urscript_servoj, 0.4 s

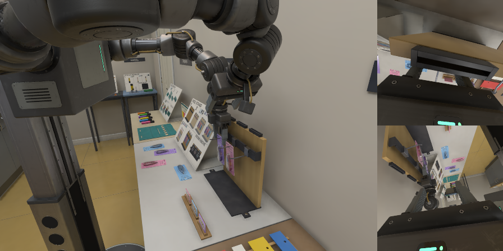R joints 97 41 -96 89 -59 42 45, 544 -170 396, -19 68 -71, -96 -27 0, 72. L joints 93 -1 -119 72 -63 9 1, 575 49 198, 4 2 -100, 28 -96 -1, 68. Torso joints 942. Base. Camera 448 -710 543, 0 94 -34, 100 -2 -5
servoj([1.6969, 0.7182, -1.6776, 1.5525, -1.0251, 0.7290, 0.7781]) # right
rq_move(87) # right
servoj([1.6180, -0.0180, -2.0794, 1.2508, -1.1059, 0.1574, 0.0198]) # left
rq_move(98) # left
set_torso([0.942])
set_base([0.000, 0.000, 0.0000])

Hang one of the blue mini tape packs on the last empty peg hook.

servoj([1.6970, 0.7191, -1.6756, 1.5573, -1.0247, 0.7262, 0.7818]) # right
servoj([1.6796, 0.0455, -2.0331, 1.4202, -1.1347, 0.1345, 0.0518]) # left
rq_move(140) # left
set_base([0.000, 0.000, 0.0002])
